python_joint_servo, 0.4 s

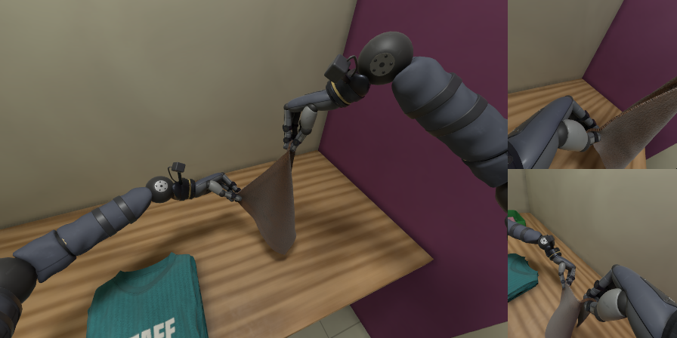R joints 87 41 -60 101 94 -78 24, 519 -83 442, -17 20 -96, 75 66 1, 0, tips 14 38 125, 23 49 125, 3 49 126, -12 47 122, -28 49 110. L joints 47 45 -60 94 113 -33 18, 543 47 236, -29 -86 -42, -95 31 2, 0, tips 14 -38 125, 18 -51 126, 3 -48 126, -13 -47 122, -28 -49 109. Torso joints 783. Base. Head 0 41. Camera 135 0 703, 75 0 -66, 0 -100 0
right.servo_j([1.515, 0.722, -1.045, 1.770, 1.633, -1.358, 0.413])
right.gripper.move(0.000)
right.move_thumb(0.014, 0.038, 0.125)
right.move_index(0.023, 0.049, 0.125)
right.move_middle(0.003, 0.049, 0.126)
right.move_ring(-0.012, 0.047, 0.122)
right.move_little(-0.028, 0.049, 0.110)
left.servo_j([0.816, 0.778, -1.045, 1.635, 1.975, -0.575, 0.314])
left.gripper.move(0.000)
left.move_thumb(0.014, -0.038, 0.125)
left.move_index(0.018, -0.051, 0.126)
left.move_middle(0.003, -0.048, 0.126)
left.move_ring(-0.013, -0.047, 0.122)
left.move_little(-0.028, -0.049, 0.109)
torso.move(0.783)
base.move(0.000, 0.000, 0.000)
head.move(0.001, 0.721)

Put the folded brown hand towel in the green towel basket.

right.servo_j([1.484, 0.887, -1.039, 1.931, 1.536, -1.342, 0.663])
right.move_thumb(0.017, 0.058, 0.117)
right.move_index(0.019, 0.038, 0.121)
right.move_middle(0.004, 0.043, 0.123)
right.move_little(-0.028, 0.050, 0.109)
left.servo_j([1.052, 0.878, -1.219, 1.798, 1.607, -0.591, 0.737])
left.move_thumb(0.017, -0.060, 0.117)
left.move_index(0.019, -0.037, 0.120)
left.move_middle(0.004, -0.042, 0.123)
left.move_ring(-0.013, -0.048, 0.122)
left.move_little(-0.028, -0.050, 0.109)
head.move(0.002, 0.721)
